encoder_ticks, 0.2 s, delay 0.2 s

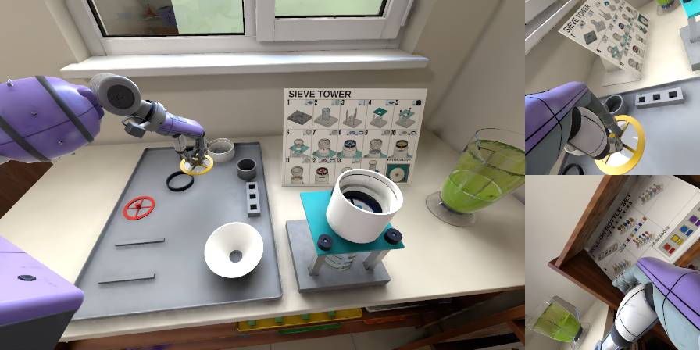R joints -38 16 5 131 67 41 43, 264 -315 94, 98 21 0, 21 -98 0, 96, tips 15 -12 123, 21 106 124, 4 106 125, -13 107 122. L joints 56 80 -25 105 89 -58 -13, 490 368 152, 0 1 -100, -87 50 0, 4, tips 15 -38 124, 21 -56 126, 4 -56 125, -12 -51 122. Torso joints 396. Base. Head 24 43. Camera 173 34 500, 66 30 -69, 41 -91 0
1616,2228,2099,3533,2808,2516,2533,96,15,-12,123,21,106,124,4,106,125,-13,107,122,2685,2958,1759,3239,3066,1386,1898,4,15,-38,124,21,-56,126,4,-56,125,-12,-51,122,396,0,0,2048,2322,2542

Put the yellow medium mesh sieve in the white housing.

1616,2229,2100,3533,2808,2516,2534,96,15,-12,123,21,106,124,4,106,125,-13,107,122,2841,2831,1725,3353,2960,1222,2056,0,16,-47,122,20,-49,124,4,-53,124,-12,-51,122,396,0,0,2048,2322,2542
